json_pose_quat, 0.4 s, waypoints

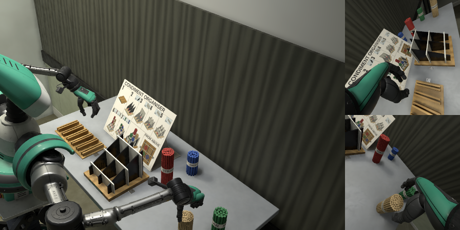R 379 -552 201, 1 0 -100, 94 35 1, 76, tips 15 2 125, 23 92 126, 6 92 125, -10 40 66, -22 39 60. L 415 173 203, -1 -1 -100, -65 76 0, 26, tips 15 -27 124, 24 -67 125, 6 -67 125, -10 -40 66, -22 -39 60. Base. Camera -255 -1146 1194, 56 61 -56, 75 -66 4
{"right": {"position": [0.379, -0.552, 0.201], "rotation": [0.003, 0.572, 0.820, 0.002], "gripper": 0.076, "thumb": [0.015, 0.002, 0.125], "index": [0.023, 0.092, 0.126], "middle": [0.006, 0.092, 0.125], "ring": [-0.010, 0.040, 0.066], "little": [-0.022, 0.039, 0.060]}, "left": {"position": [0.415, 0.173, 0.203], "rotation": [0.005, 0.348, -0.938, 0.002], "gripper": 0.026, "thumb": [0.015, -0.027, 0.124], "index": [0.024, -0.067, 0.125], "middle": [0.006, -0.067, 0.125], "ring": [-0.010, -0.040, 0.066], "little": [-0.022, -0.039, 0.060]}, "base": [0.000, 0.000, 0.000]}

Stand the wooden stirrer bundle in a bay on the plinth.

{"right": {"position": [0.379, -0.551, 0.167], "rotation": [0.002, 0.571, 0.821, 0.003], "gripper": 0.064, "thumb": [0.015, 0.008, 0.125], "index": [0.023, 0.086, 0.126], "middle": [0.006, 0.084, 0.125], "ring": [-0.010, 0.041, 0.065], "little": [-0.021, 0.039, 0.059]}, "left": {"thumb": [0.015, -0.026, 0.124], "little": [-0.021, -0.039, 0.059]}}
